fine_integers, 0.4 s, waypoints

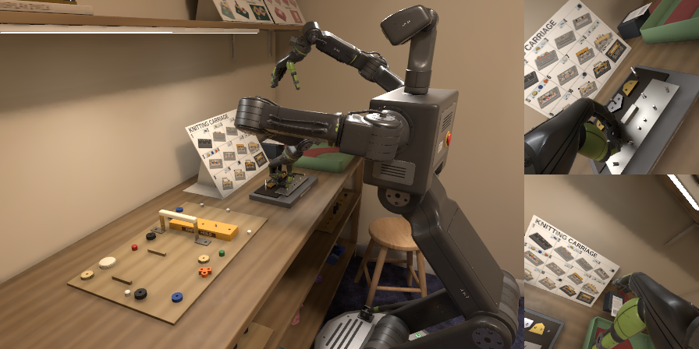R 563 -178 386, 0 0 -100, 100 0 0, 96, tips 15 -12 123, 21 106 124, 4 106 125, -13 107 122, -28 104 102. L 446 8 53, -1 1 -100, -97 23 2, 20, tips 16 -30 124, 23 -64 125, 6 -65 125, -10 -40 64, -22 -39 58. Base. Camera -219 1031 574, 56 -74 -37, -80 -59 -1
56270,-17774,38570,-22215,-22209,-9,9600,1498,-1204,12307,2110,10564,12424,396,10633,12532,-1253,10668,12163,-2814,10436,10223,44643,798,5251,19440,-24626,-258,1985,1631,-2966,12426,2344,-6391,12517,598,-6512,12488,-1021,-4022,6418,-2156,-3941,5774,0,0,0

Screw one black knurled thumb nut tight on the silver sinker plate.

56258,-17785,38480,-22209,-22201,16,9600,1492,-1200,12307,2112,10562,12425,393,10631,12533,-1256,10666,12164,-2816,10434,10224,44684,905,5295,15732,-27103,-145,485,1541,-3826,12201,2269,-5820,12416,600,-6123,12360,-968,-4018,6028,-2056,-4041,5474,-2,11,4
